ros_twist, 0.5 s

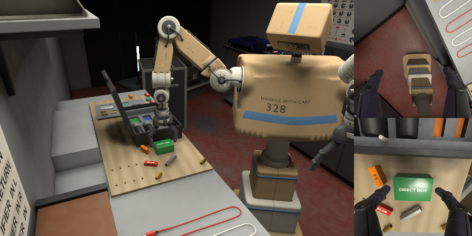R 61 -530 58, 0 0 -100, -50 86 0, 99, tips 0 -58 146, 0 57 146. L 405 59 228, 0 0 -100, 0 -100 0, 126, tips 0 75 146, 0 -74 147. Base. Camera 1051 -323 686, -89 -13 -45, -14 99 -1

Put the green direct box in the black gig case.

right_twist: {linear: {x: -0.001, y: 0.001, z: -0.005}, angular: {x: 0.00, y: 0.00, z: 0.00}}
right_gripper: {position: 0.078}
right_thumb: {thumb_x: 0.000, thumb_y: 0.020, thumb_z: 0.001}
right_index: {index_x: 0.000, index_y: -0.023, index_z: 0.001}
left_twist: {linear: {x: 0.000, y: 0.001, z: 0.000}, angular: {x: 0.00, y: 0.00, z: 0.00}}
left_gripper: {position: 0.126}
left_thumb: {thumb_x: 0.000, thumb_y: 0.000, thumb_z: 0.000}
left_index: {index_x: 0.000, index_y: 0.000, index_z: 0.000}
cmd_vel: {linear: {x: 0.000, y: 0.000}, angular: {z: 0.000}}
